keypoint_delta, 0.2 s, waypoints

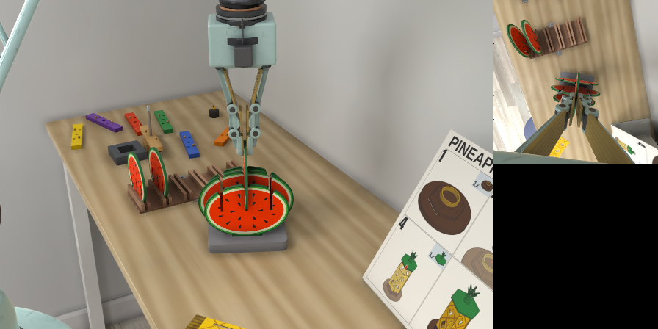R -16 526 1149, 0 100 0, 100 0 4, 4. Base. Camera 737, -1 45 89, 100 2 0

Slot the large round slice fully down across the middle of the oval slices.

R500515500504501500495501500 B500500500
